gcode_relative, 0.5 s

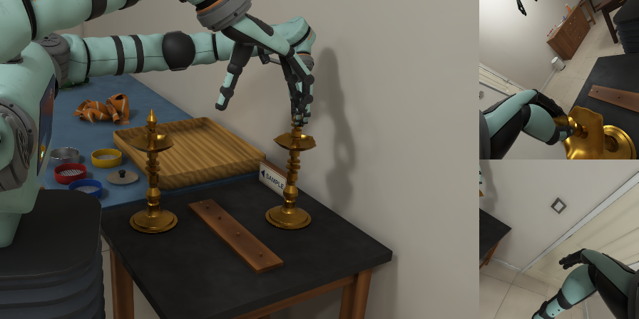R 416 -335 490, 0 0 -100, 100 0 0, 81, tips 13 -10 103, 18 89 104, 3 90 105. L 634 211 269, 0 -1 -100, -3 100 -1, 13, tips 15 -25 104, 17 -51 106, 3 -50 105. Base. Camera 263 -981 701, 18 90 -40, 98 -18 5

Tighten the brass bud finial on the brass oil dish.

T1 G91 G1 X0.1 Y-0.3 Z-0.1
T2 G91 G1 X-0.8 Y0.2 Z-0.1 A-0.1 B0.0 C-2.1 S0.4
T2 M100 (thumb) 0.5 2.5 1.0
T2 M100 (index) 0.1 -1.0 0.6
